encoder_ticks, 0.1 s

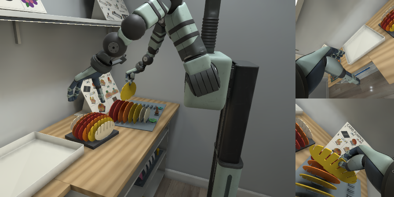R joints 144 2 -35 123 -32 17 -4, 488 -340 265, 11 11 -99, 97 -25 8, 0, tips 13 34 104, 20 45 105, 6 45 105, -9 36 47. L joints 154 -13 -58 122 -55 -10 -15, 440 349 385, 0 0 -100, -100 0 0, 81, tips 13 10 103, 18 -89 104, 3 -89 105, -11 -90 102. Torso joints 818. Base. Camera 142 951 607, 16 -94 -31, -98 -18 4
3685,2068,1651,3451,1685,2243,1998,0,13,34,104,20,45,105,6,45,105,-9,36,47,3802,1902,1393,3435,1425,1937,1883,81,13,10,103,18,-89,104,3,-89,105,-11,-90,102,818,0,0,2048

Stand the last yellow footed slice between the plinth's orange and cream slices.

3687,1948,1741,3476,1758,2280,2150,0,15,50,98,18,37,102,5,38,102,-9,36,47,3802,1903,1393,3436,1424,1937,1882,81,13,10,103,18,-89,104,3,-89,105,-11,-90,102,818,0,0,2048
